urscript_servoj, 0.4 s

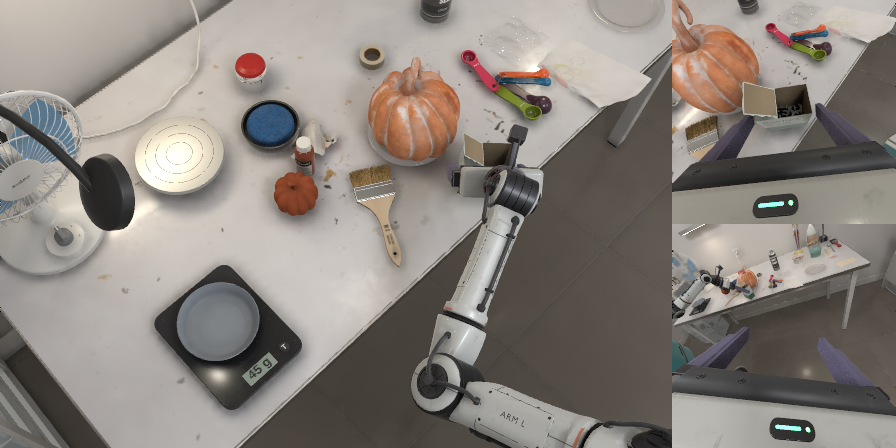R joints -26 59 66 108 -60 93 -16, 356 -416 1044, 53 67 -51, 54 -74 -40, 128. L joints 35 45 -27 94 40 -71 -157, 629 352 822, 62 -1 -78, -2 -100 0, 115. Torso joints 299. Camera -72 596 1987, 45 2 -89, 3 -100 -1
servoj([-0.4532, 1.0298, 1.1473, 1.8875, -1.0460, 1.6220, -0.2806]) # right
rq_move(0) # right
servoj([0.6104, 0.7898, -0.4756, 1.6481, 0.7015, -1.2329, -2.7478]) # left
rq_move(26) # left
set_torso([0.299])

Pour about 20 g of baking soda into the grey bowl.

servoj([0.6280, 0.7422, -0.5065, 1.5483, 0.6725, -1.1673, -2.7769]) # left
